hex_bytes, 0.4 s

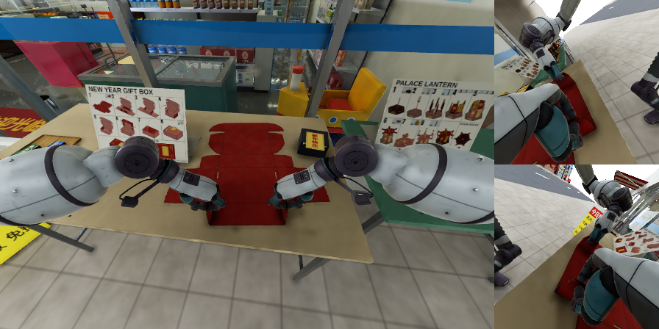R 127 489 258, -3 100 1, -100 -3 1, 0, tips 26 51 129, 28 71 132, 9 54 85. L -127 489 251, 4 100 0, -100 4 -2, 0, tips 25 -50 128, 28 -71 131, 9 -54 84. Base. Head 0 48. Camera 1345, 0 74 67, 100 0 0

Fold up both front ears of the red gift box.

7F87E880A8537FD7EFFFF7FC81D8057FD7DC8088017FE7B77F681F8027B78007FAFFF8037D37FA80B82D8028017FD7B8800800800800800
